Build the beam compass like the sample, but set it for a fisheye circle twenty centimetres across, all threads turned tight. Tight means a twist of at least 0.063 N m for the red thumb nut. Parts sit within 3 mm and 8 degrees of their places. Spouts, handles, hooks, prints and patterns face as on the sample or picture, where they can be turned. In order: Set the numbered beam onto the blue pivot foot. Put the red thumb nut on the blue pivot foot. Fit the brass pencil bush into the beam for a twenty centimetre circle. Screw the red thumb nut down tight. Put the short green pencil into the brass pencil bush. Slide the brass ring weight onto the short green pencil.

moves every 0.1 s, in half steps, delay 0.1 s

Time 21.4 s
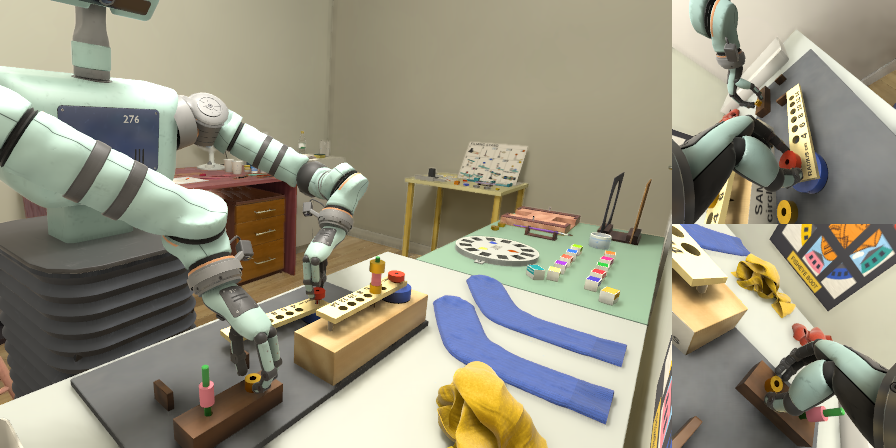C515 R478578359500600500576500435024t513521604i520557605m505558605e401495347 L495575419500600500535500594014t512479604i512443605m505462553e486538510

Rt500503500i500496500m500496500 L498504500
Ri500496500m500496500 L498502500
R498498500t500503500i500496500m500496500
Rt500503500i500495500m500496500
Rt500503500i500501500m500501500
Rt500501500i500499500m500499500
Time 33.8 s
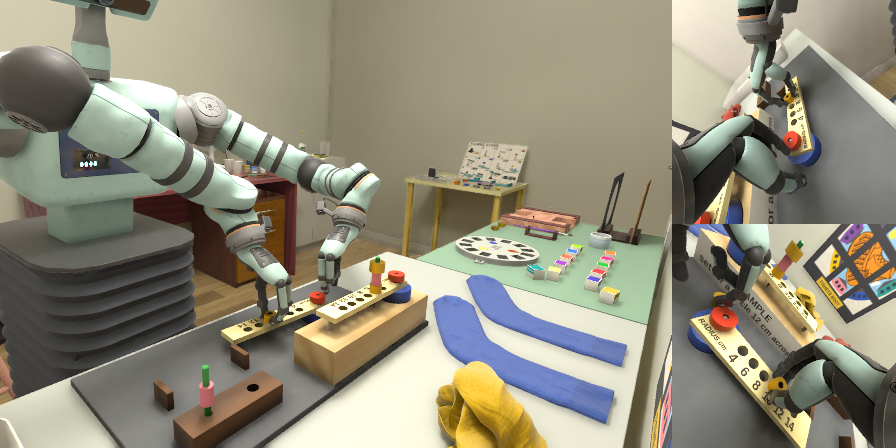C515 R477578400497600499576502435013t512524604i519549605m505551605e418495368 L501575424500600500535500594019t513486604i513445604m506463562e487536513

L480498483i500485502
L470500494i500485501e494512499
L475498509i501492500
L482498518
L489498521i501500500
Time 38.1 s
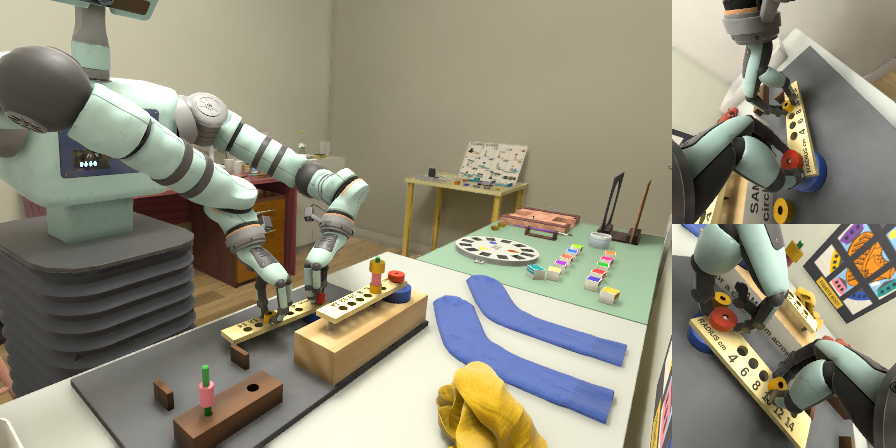C515 R477578400497600499576502435013t512524604i520549605m505550605e418495368 L495577418500600500535500594014t514481604i513445604m506463560e486539509

Lt496486497i505512496
L500498498t495485497
Lt495484497i504513496
Lt496483497i503513496
Lt497482498i502514497
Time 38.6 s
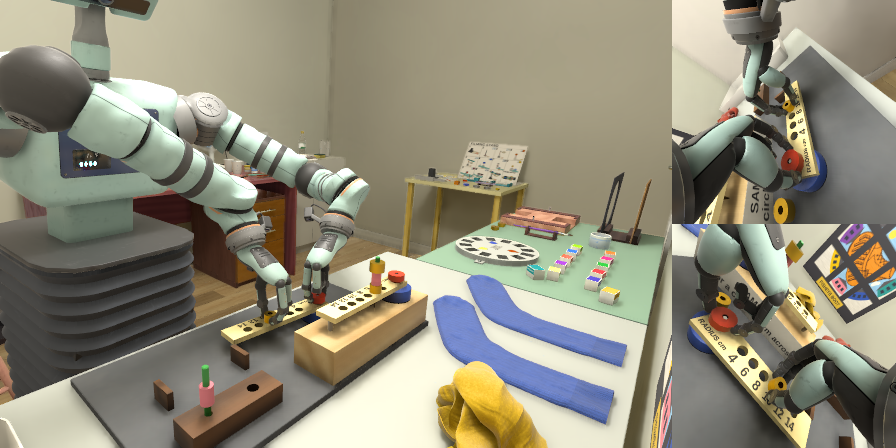C515 R477578400497600499576502435013t512524604i520549605m505550605e418495368 L495577418500600500534500594013t509480605i520446604m506463561e486539509

Lt497482497
Lt491495499i504501500
Lt489498498i505497500
Lt490499498
Lt498502499i500495500
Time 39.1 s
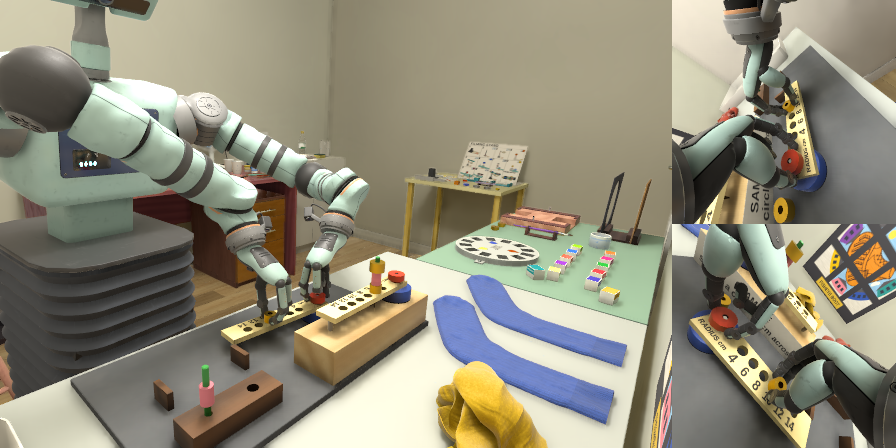C515 R477578400497600499576502435013t512524604i520549605m505551605e418495368 L495577418500600500535500594010t498478604i528447605m506463561e486539509

Lt507506500i492493500
Lt514507500i486493500
Lt515505500i486495500
Lt510499499i491501499
Lt505491499i497509499
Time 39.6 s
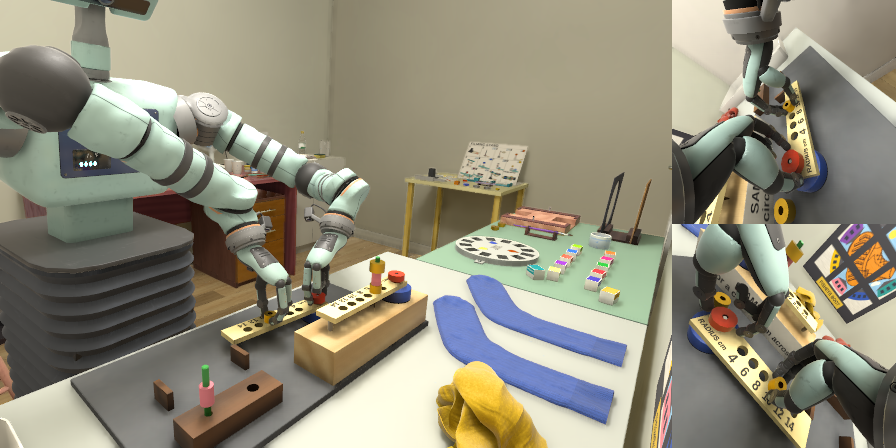C515 R477578400497600499576502435013t512524604i520549605m505551605e418495368 L495577418500600500535500594020t513484604i514439605m506463561e486539509

Lt502485497i501515497
Lt498485497i502514497
hold
Lt497486497i502512497
Li503512496
Lt497485497i504512496
Lt496484497i504513496
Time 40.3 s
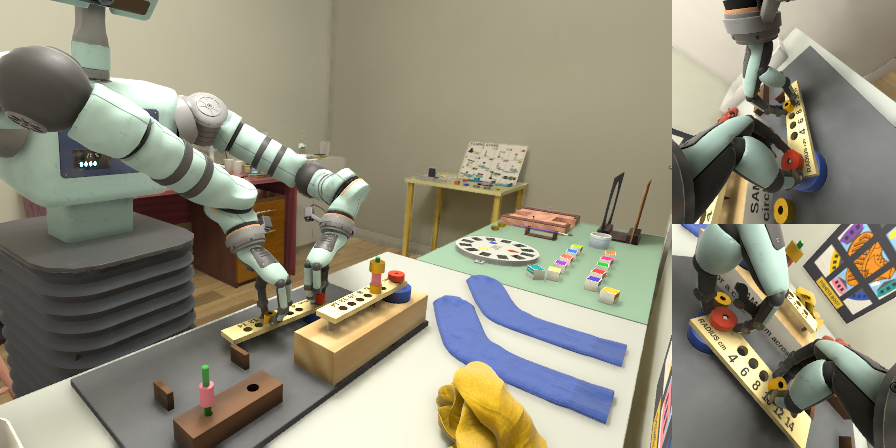C515 R477578400497600499576502435013t512524604i520549605m505551605e418495368 L495577418500600500535500594014t512481604i516445604m506463561e486539509

Lt495483497i504513496
Lt495482497i503514496
hold
Lt498485498i499511497
Lt495490499i500506499
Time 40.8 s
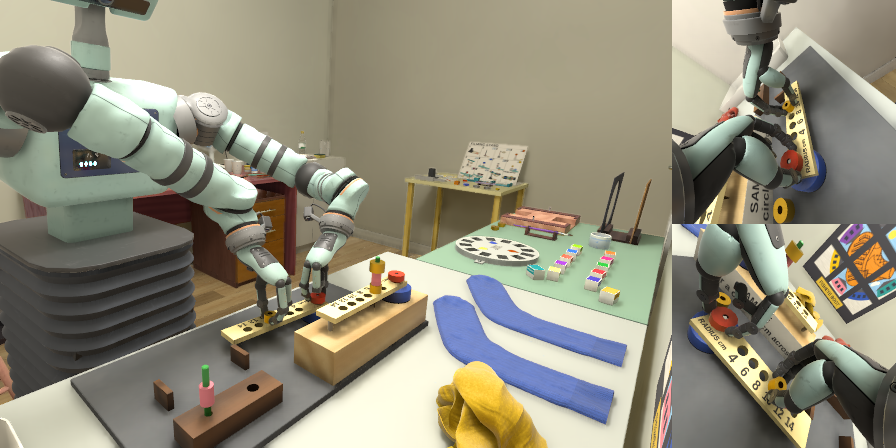C515 R477578400497600499576502435013t512525604i520549605m505551605e418495368 L495577419500600500534500594011t509479606i524449604m506463561e486539509

Lt490496499i504499500
Lt488498498i505497500
Lt493500498i502494500
Lt503504499i495492500
Lt511507499i489493500
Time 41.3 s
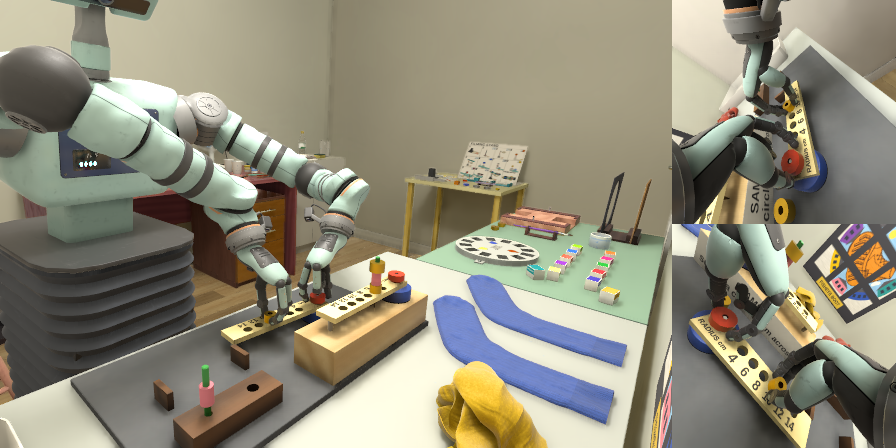C515 R477578400497600499576502435013t512524604i520549605m505551605e418495368 L495577418500600500535500594013t499479604i527444604m506463561e486539509

Lt513506500i486495500
Lt499499500i501500500
Lt503500501i498498501m500500501
Lt504500500i497498501
Rt501510498
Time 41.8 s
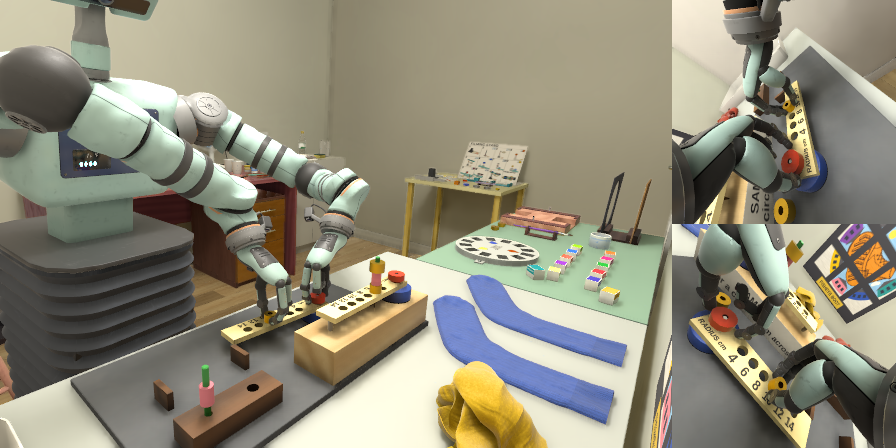C515 R477578400497600499576502435013t512524604i520549605m505551605e418495368 L495577418500600500535500594020t509483605i518438605m506464562e486539509

R496508500t501504499i500499499m500498499 Lt504505500i496495500
R496500500t500499500i500501500m500501500 L498496500i497496500
R496498500
Rt500498500i500502500m500502500
Rt500498500i500503500m500502500
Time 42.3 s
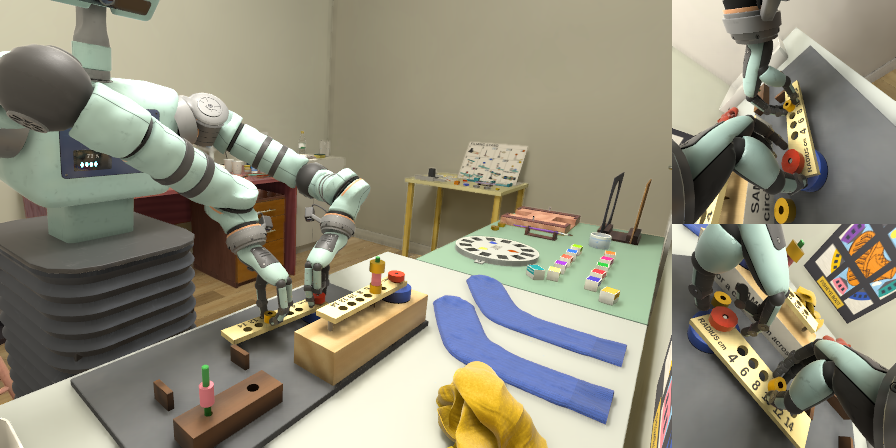C515 R477578400496600499576503435016t512522604i520550604m505552605e418494368 L496577418500600500535500594026t513488605i512434606m506463562e486538509

Rt500496500i500505500m500504500
R496498500t500494500i500511501m500509500 L498494500
Rt501496500i500512501 L498490500
Ri500511500 L498484500
Ri500503500 L500476500500502500500t500498500i500501500
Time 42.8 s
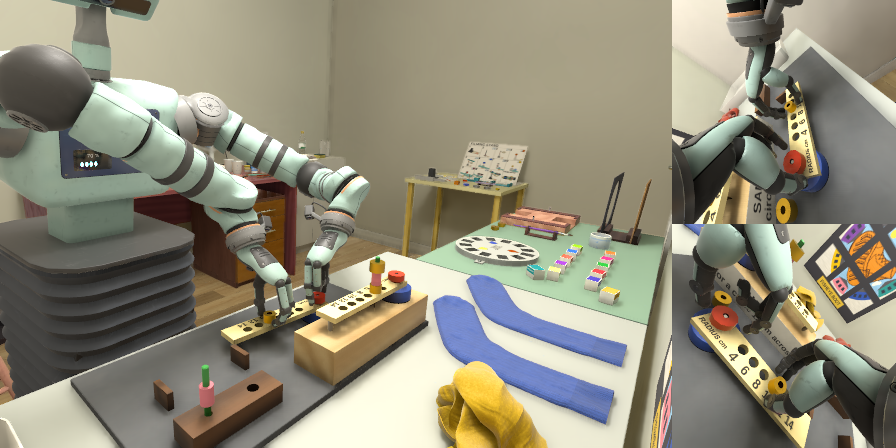C515 R477578400496600499576503435032t512517604i520563605m505561605e418494368 L496575418500600500535500594026t513488605i512434606m506463562e487537509

R498494500i500499500 L508474499500506500500t500495499i501504499
R498488500 L516478500500512500500t500498500i500501500
R497480496 L526486501500520500500i500501500
R495474491t500501500 L538494501500526498500
R493468479t500502500 L540502501500528498500
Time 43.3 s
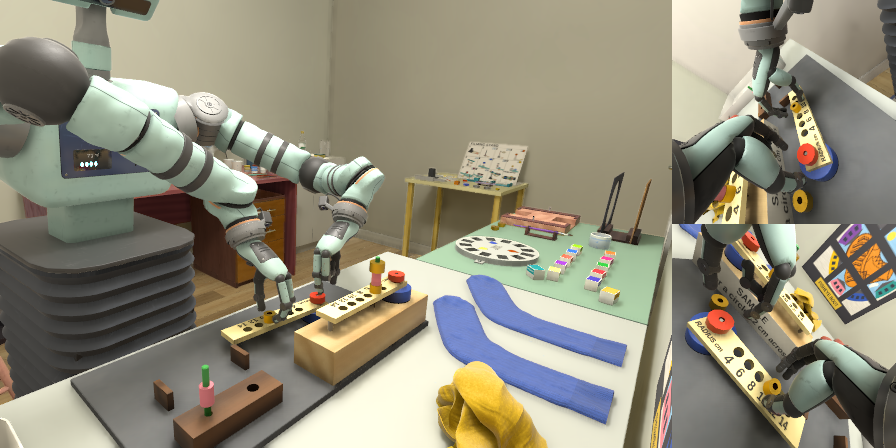C515 R477575400496600499576503435032t513517604i520562605m505562605e418492367 L502571419500600500548500588023t513486605i512436605m506463562e489534505

R491464459t500500501 L538508501500528500500
R486466438502500498500t500502500e464486451 L532510502500522500500
R482468419t500506499i500497500m500497500e451488440 L522514501500516498500
R479470409500500498500t500499500i500499500m501499500 L512516499500510498500
R480472403500500496500t500499500i500499500 L504514500
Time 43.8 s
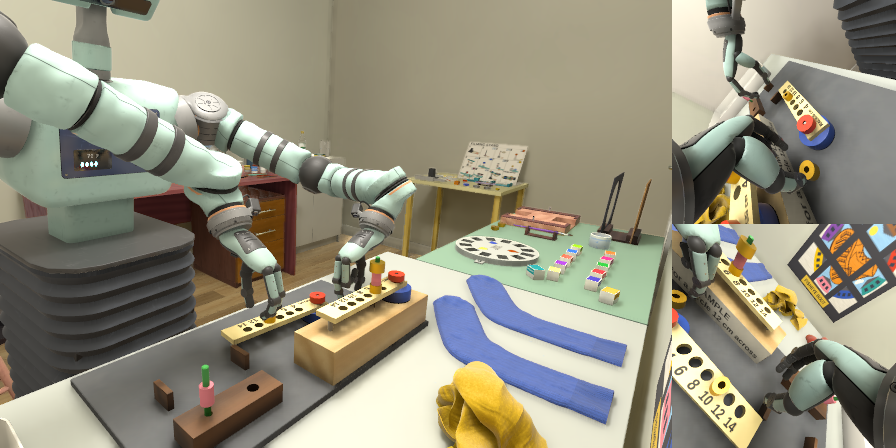C515 R474566381498600500576502435027t513521604i520560605m505560605e406486354 L510576419500600500564501577023t513486605i512436605m506463562e489533497

R480472403 L500510502
R480472403500500498500 L498506502
R481474407500500498500t500499500 L498502502
R483478411502500498500 L498500500500502500500
R485486426
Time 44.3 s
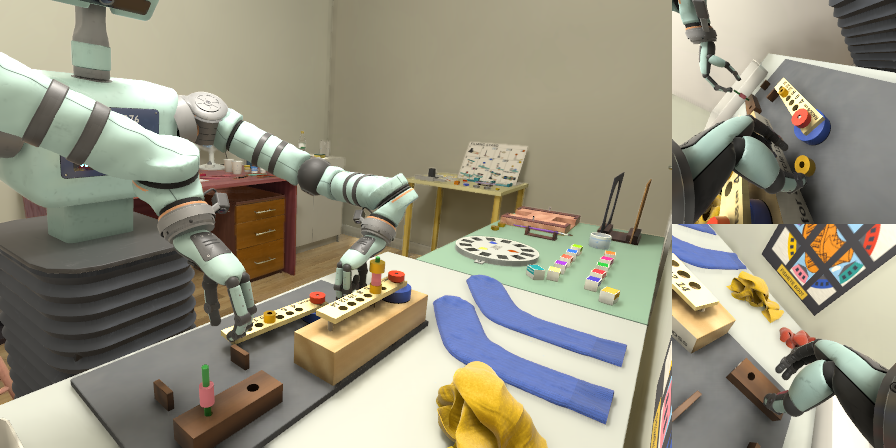C515 R469560355500600502577501436030t513518604i520561605m506561605e389483341 L511578419500600500565501576023t513486605i512436605m506463562e489534496

R487496446500500498500
R492504467
R496510485
R498510498
R498508502
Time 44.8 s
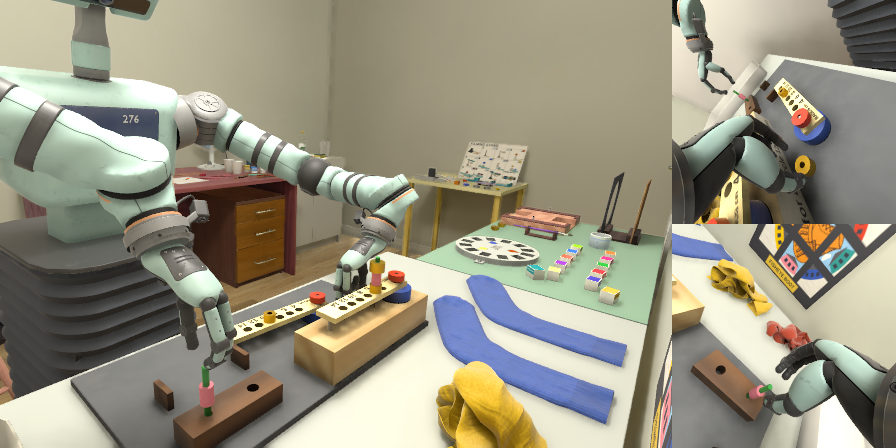C515 R467561346501600502577501436030t513518604i520561605m506561605e385484339 L511578419500600500565500576023t513486605i512436605m506463562e489534496

hold
hold
hold
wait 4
L496496503
hold
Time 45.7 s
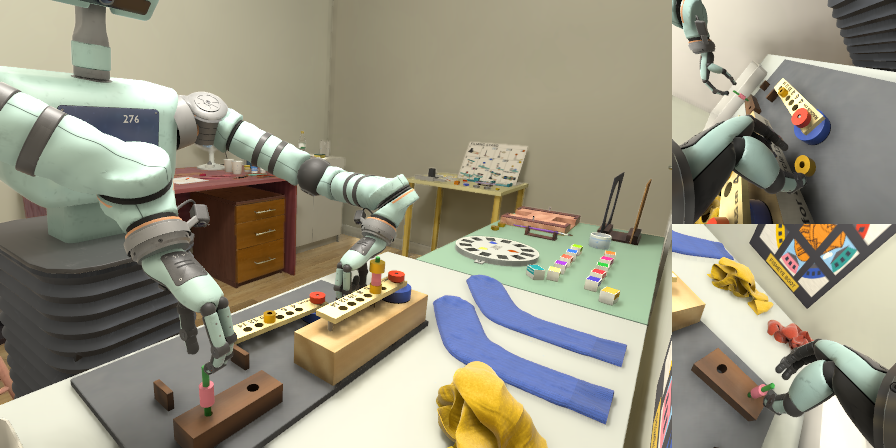C515 R467562346501600502577501436030t513518604i520561605m506561605e385485339 L511578419500600500565500576023t513486605i512436605m506463562e489534496

hold
R498510502 L498504502
R498522502 L498512504
R498526500 L496516501
R498530500t500502500i500498500m500498500 L496516501t500497500i500503500
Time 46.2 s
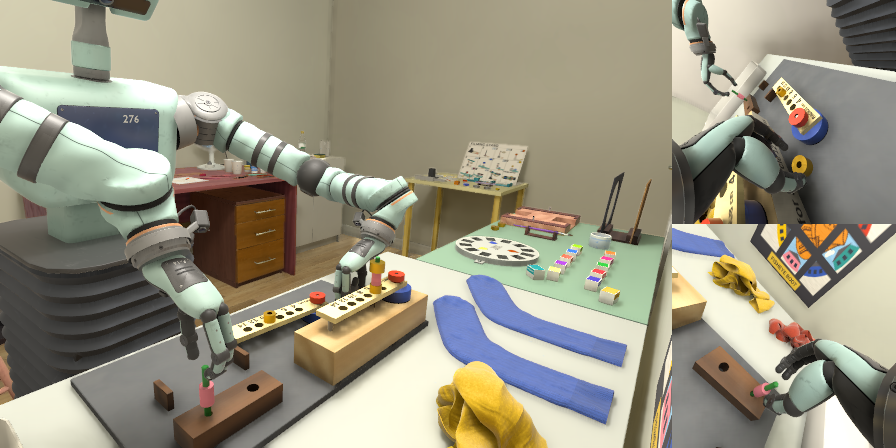C515 R467566346501600502577501436030t513518604i520561605m506561605e386487338 L510580419500600500565501576023t513486605i512436605m506463562e488535496

R498530502t500505500i500496500m500496500 L498516502t500495500i500505500
R498528502i500496500 L498516502t500495500i500505500
R498520502t500504500i500496500m500496500 L498512502t500495500i500505500
R498512502t500504500i500496500m500496500 L498506502t500495500i500505500
Rt500504500i500496500m500496500 Lt500495500i500505500
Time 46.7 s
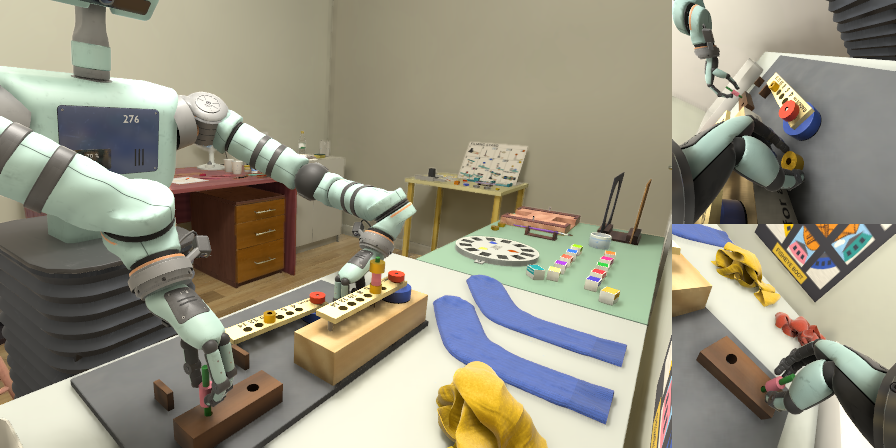C515 R467573347501600502577501436021t513523604i520556605m506556605e388492339 L510585419500600500565501576015t513480605i513441605m506463562e487537496

Ri500496500m500496500 L498498500t500495500i500505500
Rt500504500i500496500m500496500 Lt500498499i501502499
Rt500504500i500496500m500496500 L498498502t500495498i501506498m500500499
Rt500504500i500495500m500496500 Lt500490497i501510497m500500497
Rt499500500i500498500m499500500
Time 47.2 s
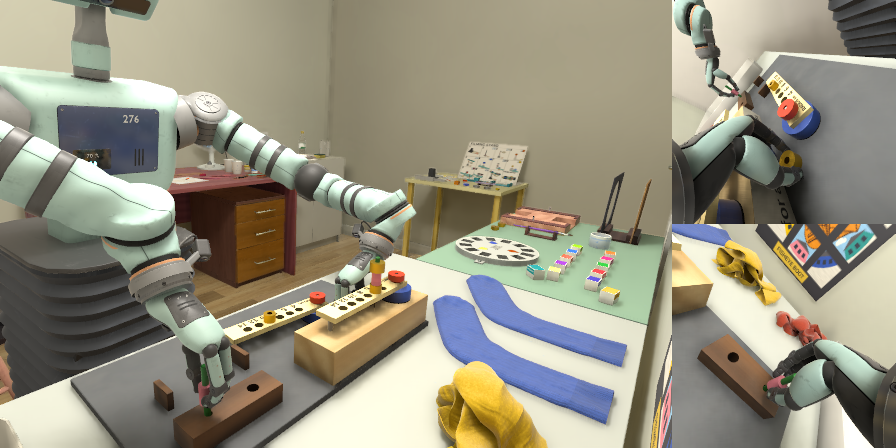C515 R467574347501600502577501436011t513527605i520551605m506551605e388492339 L510585419500600500565500576011t513478604i513444605m506463561e487537495

Rt500504498i500499499m499499499 Li501509498m500500497
Rt501509497i499498498m499497498 Lt501491498m500500497
Ri499498499
R498492500t501507498i499497499 L498492502m500500497
R498486500 L498484502
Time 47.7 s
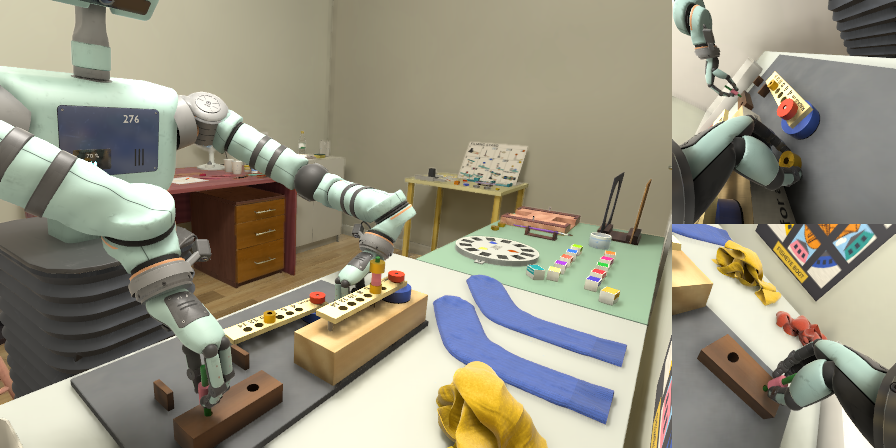C515 R467574346501600502577501436009t513529604i520551605m505551605e388492339 L510585419500600500565500576010t513477604i513445605m506463557e487537496

R498476502 L496472501500498500500
R496468501 L492462501500494500500m500500498
R497460506i500496499m500496499 L486448502500488500500
R501454512t500506498 L480436502500482500500t502489497i502510497m500499498
R503458527t500507498 L473426503500476500500
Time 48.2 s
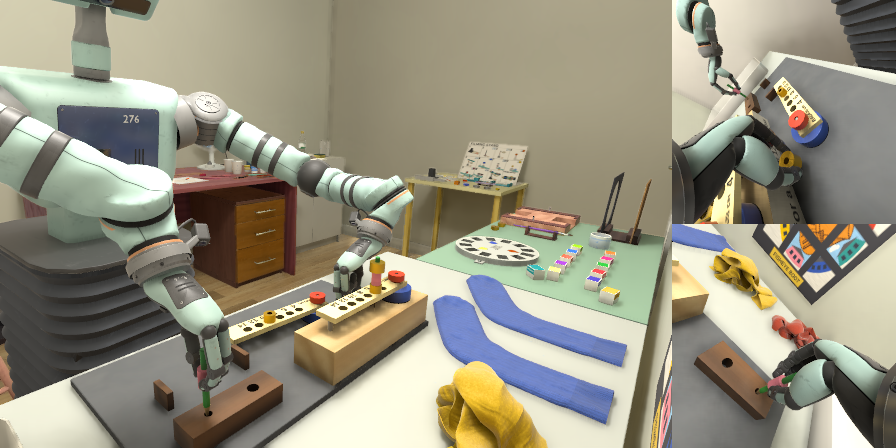C515 R467566347501600502577501436009t513529604i520550605m505551605e386486339 L508575419500600500559500580010t513477604i513445605m506463554e489533501

R505466545i499496499 L467422504500470500500
R510476568m500496498 L467430504500470502500
R513482586t500508498i499496499 L471440504498476502500
R514486596498500502500m500495498 L479456503498484502500
R516488599t500509497i499495498 L488472501500490502500
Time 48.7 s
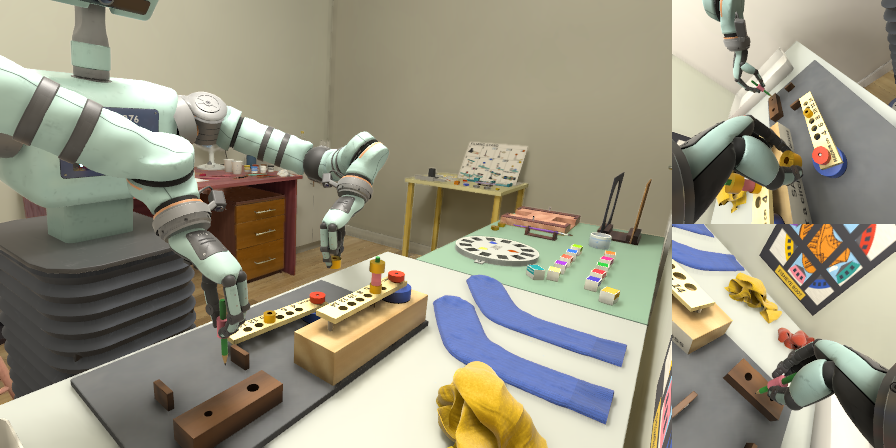C515 R470559364501600502576501436009t513528604i520550605m505550605e395482345 L501557420500600499538501593010t513477604i513445605m506462553e491526510

R516488601 L494486499
R514488600 L496494500500498500500
R512490594500500500500
R513492588
R509500570
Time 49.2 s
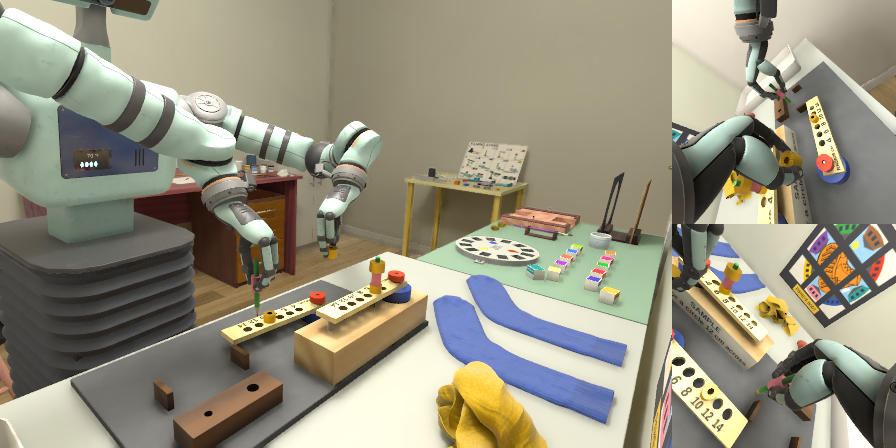C515 R475557391500600501576500435009t513529604i520549605m505550605e410480360 L500555420500600499534501594010t513477604i513445605m506462553e492525510

R506506549
R503510529500500500500 L496496500
R499512512
R498510502
R496506500
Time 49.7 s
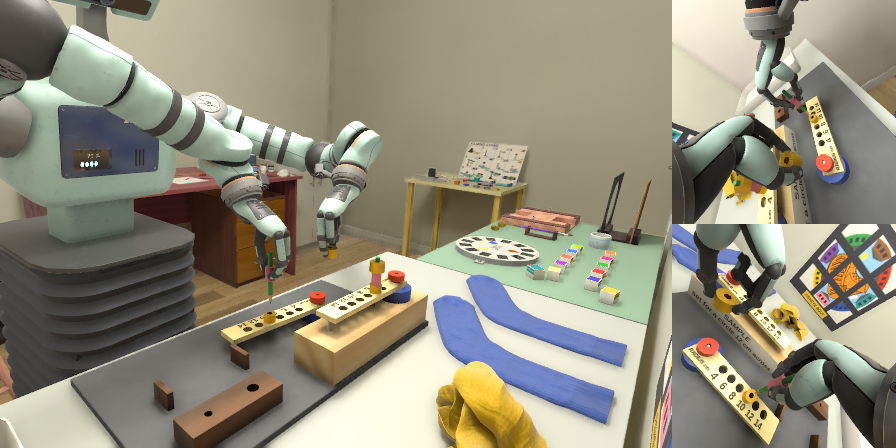C515 R477560401499600500576501435009t513529604i520549605m505550605e415482366 L500555420500600499534501594010t513477604i513445605m506462553e492525510

R496502500
hold
hold
hold
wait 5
L498496498
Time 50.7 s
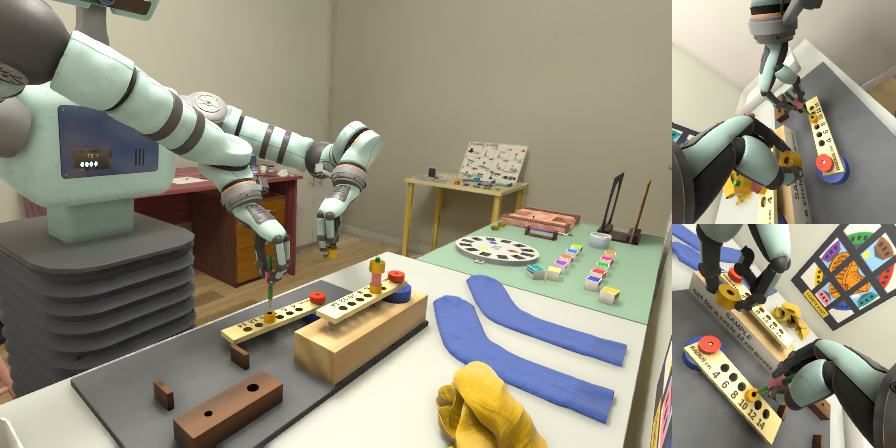C515 R477561401500600500576501435009t513529604i520549605m505550605e415482366 L500555420500600499534501594010t513477604i513445605m506462553e492525510

hold
L496496500
hold
R498496500498500500500
R498500500496500500500
R496504500494500499500
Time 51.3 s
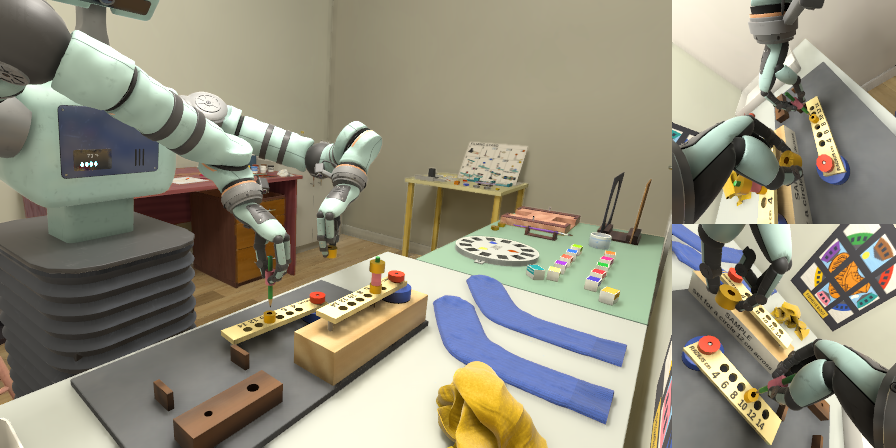C515 R477561401500600499576500436009t513529604i520549605m505550605e415482366 L500555420500600499534501594010t513477604i513445605m506462553e492525510

R496506500
R496506500
R496510500
R496512500
R498516500
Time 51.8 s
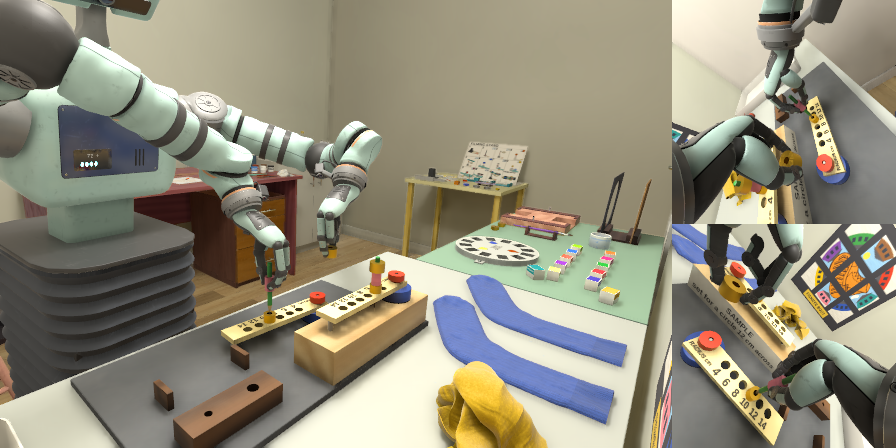C515 R477564401500600497576498436009t513529604i520549605m505550605e416484367 L500555420500600499534501594010t513477604i513445605m506462553e492525510

R498522500
R498524500
R498524500
R496520500
R496516500
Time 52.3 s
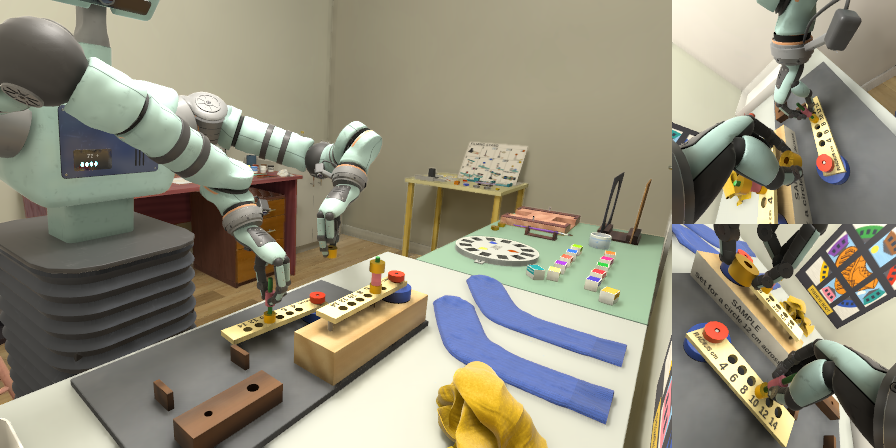C515 R477571401500600497576498436009t513529604i520549605m505550605e418488368 L500555420500600499534501594010t513477604i513445605m506462553e492525510

R498512500
R498506500
R496502500
R496498500
hold
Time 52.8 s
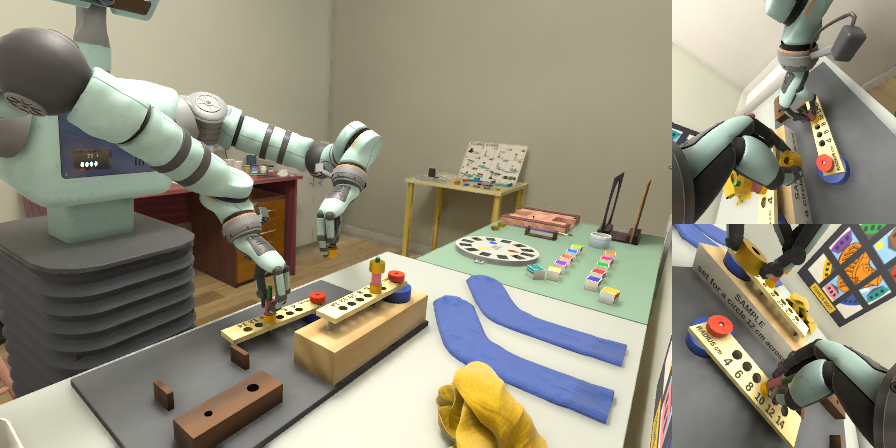C515 R477574401500600497576498436009t513529604i520549605m505550605e418490368 L500555420500600499534501594010t513477604i513445605m506462553e492525510

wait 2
Rt500504499i499498500m500497499
R498496500t501500500i500499500m500499500
Rt500499500i500501500m500501500
Rt500499500i500502500m500502500
R496496500t500498500i500503500m500503500
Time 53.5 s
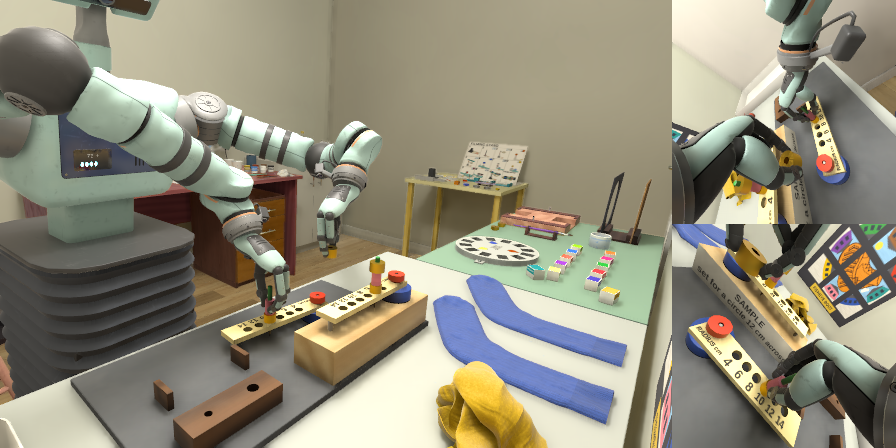C515 R477573401500600497576498435011t513527604i520550605m505551605e418490368 L500555420500600499534501594010t513477604i513445605m506462553e492525510

Rt500497500i500503500m500503500
Rt500492500i500508500m500508500
R498496500
R498492500i500506500
R498486500
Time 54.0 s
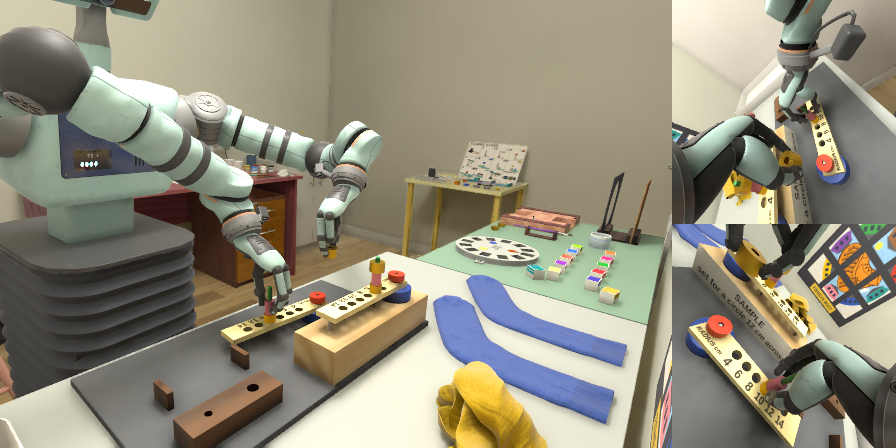C515 R477573401500600497576498435026t513520604i520558605m505559605e418490368 L500555420500600499534501594010t513477604i513445605m506462553e492525510

R496476500
R496466500i500501500 L496496498
R494460497e491482491 L487496492
R491456495t500497500i500503500m500503500e488480486 L476496483
R480458485t500492500i500508500m500508500 L460496467
